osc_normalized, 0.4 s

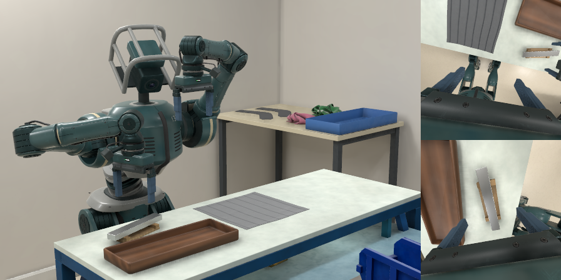R 411 -301 114, 0 0 -100, -96 -27 0, 108. L 351 -33 303, 0 0 -100, 0 -100 0, 110. Base. Camera 1808 -1199 622, -75 63 -21, 65 76 -2

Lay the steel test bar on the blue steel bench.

[0.016, -0.011, -0.300, -0.003, 0.001, -0.009, 0.05, 0.000, 0.000, 0.000, 0.000, 0.000, 0.000, -1.00, 0.000, 0.000, 0.000]
